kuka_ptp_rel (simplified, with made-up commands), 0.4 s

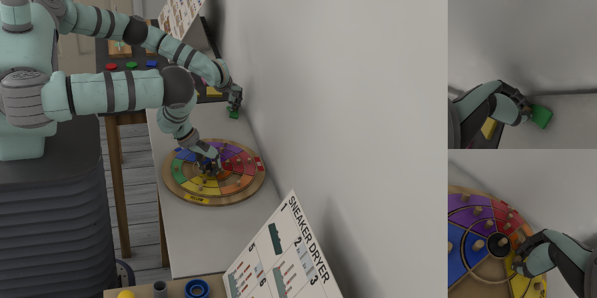R joints 96 17 -121 92 77 -79 162, 471 -42 33, 0 -2 -100, 91 -41 1, 12, tips 12 27 104, 20 53 105, 5 50 105. L joints 60 39 -68 61 56 -80 116, 621 294 23, 0 0 -100, -71 -71 0, 6, tips 13 -31 105, 20 -49 105, 6 -49 105. Torso joints 282. Base. Camera 244 -1246 1051, 17 78 -61, 98 -20 3

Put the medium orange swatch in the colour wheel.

R: PTP_REL {A1 3.53, A2 4.19, A3 0.96, A4 5.05, A5 0.58, A6 -0.07, A7 -1.78}
R: GRIP(17.5)
R: SET_index({index_x 0.0, index_y -1.1, index_z 0.0})
R: SET_middle({middle_x -0.1, middle_y 2.1, middle_z 0.0})
L: PTP_REL {A1 0.75, A2 6.23, A3 2.35, A4 12.22, A5 3.23, A6 -5.61, A7 -0.67}
L: GRIP(0.0)
L: SET_index({index_x 0.5, index_y -1.3, index_z -0.3})
